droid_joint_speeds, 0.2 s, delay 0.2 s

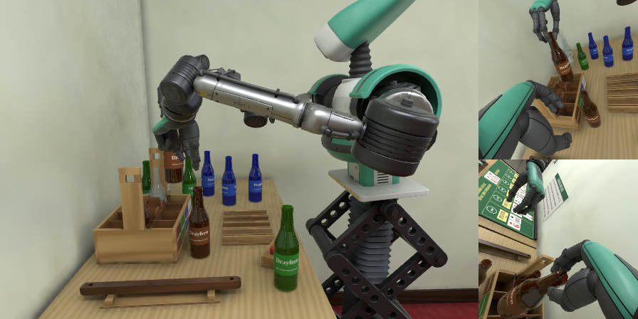R joints 82 25 -49 84 81 -72 -19, 579 1 1158, 20 18 -96, 37 90 24, 21, tips 14 28 124, 24 64 125, 5 65 125, -10 42 56, -22 41 51. L joints 80 66 -60 87 123 -76 -36, 503 252 1094, -13 -29 -95, -50 84 -18, 42, tips 15 -18 124, 23 -75 125, 7 -75 125, -10 -40 66, -22 -39 60. Torso joints 276. Base. Camera 418 922 1238, -3 -98 -21, -100 4 -1

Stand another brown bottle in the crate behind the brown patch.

[0.01, -0.44, -0.13, -0.45, -0.10, 0.18, -0.21, 0.94, 0.000, 0.000, 0.000, 0.000, 0.000, 0.000, 0.000, 0.000, 0.000, 0.000, 0.000, 0.000, 0.000, 0.000, 0.000, 0.00, 0.00, 0.00, 0.01, 0.00, 0.00, 0.01, 0.56, 0.000, 0.000, 0.000, 0.000, 0.000, 0.000, 0.000, 0.000, 0.000, 0.000, 0.000, 0.000, 0.000, 0.000, 0.000, 0.000, 0.000, 0.000, 0.00]
